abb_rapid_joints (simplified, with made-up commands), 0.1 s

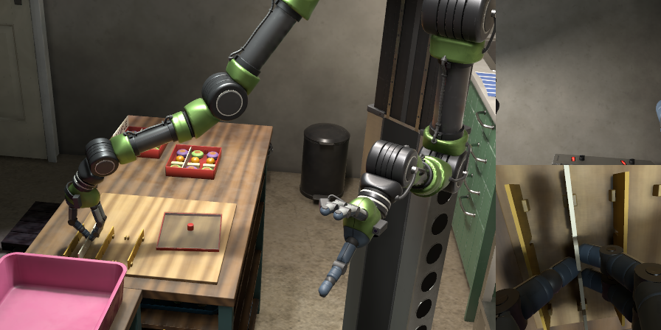R joints 19 29 44 -19 -42 -146, 620 -426 53, -7 7 -100, -74 67 10, 0, tips 0 -8 145, 12 7 146, -12 8 146. L joints 20 -16 135 0 -69 0, 531 383 422, 94 34 0, 0 0 -100, 126, tips 0 75 145, 12 -74 147, -12 -74 147. Torso joints 768. Base. Camera 1175 1027 1023, -53 -72 -45, -81 58 3
T_ROB_R: MoveAbsJ [18.9,28.9,44.0,-19.2,-42.3,-146.0], v10, fine, tool0;
T_ROB_R: g_MoveTo 0.0;
T_ROB_R: Set_thumb [0.0,-7.8,144.8];
T_ROB_R: Set_index [11.5,7.3,146.3];
T_ROB_R: Set_middle [-11.5,7.7,146.2];
T_ROB_L: MoveAbsJ [20.0,-15.5,134.8,0.1,-68.9,0.1], v10, fine, tool0;
T_ROB_L: g_MoveTo 126.1;
T_ROB_L: Set_thumb [0.0,75.2,145.4];
T_ROB_L: Set_index [11.5,-74.0,146.6];
T_ROB_L: Set_middle [-11.5,-74.0,146.6];
Set_torso [768.0];
Set_base [0.0,0.0,0.0];

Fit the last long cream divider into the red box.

T_ROB_R: MoveAbsJ [21.1,22.1,60.7,-19.2,-53.4,-144.0], v800, fine, tool0;
T_ROB_R: Set_thumb [0.0,1.2,140.9];
T_ROB_R: Set_index [11.5,-0.1,143.2];
T_ROB_R: Set_middle [-11.5,0.7,143.0];
T_ROB_L: MoveAbsJ [20.0,-15.6,134.8,0.1,-68.9,0.1], v10, fine, tool0;
T_ROB_L: Set_index [11.5,-74.1,146.5];
T_ROB_L: Set_middle [-11.5,-74.1,146.5];
Set_base [-0.2,0.1,0.0];
